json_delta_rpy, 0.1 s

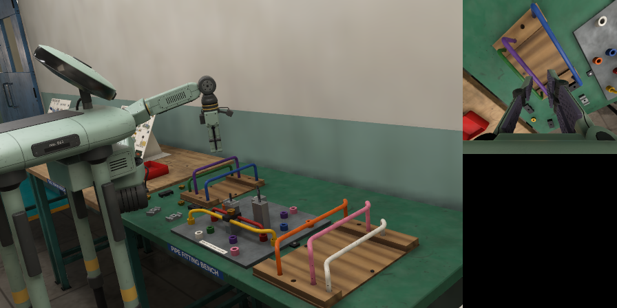R 679 116 188, 0 0 -100, -60 -80 0, 26. Base. Camera -365 -1365 652, 58 77 -27, 77 -62 -13

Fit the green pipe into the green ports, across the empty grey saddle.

{"arm": {"position": {"x": 5.1, "y": 7.9, "z": -0.6}, "rotation": {"roll": -0.1, "pitch": 0.1, "yaw": 4.2}}}
